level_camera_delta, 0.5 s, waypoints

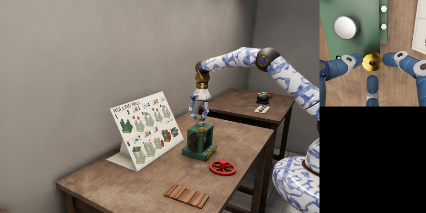R 214 427 1262, 0 100 -6, -40 5 92, 32, tips 0 -24 146, 21 12 146, -21 12 146. Base. Camera 1402, 0 28 96, 100 -1 0

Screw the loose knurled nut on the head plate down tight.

R497511499500368508501t500500500i500500500m500500500 B500500500
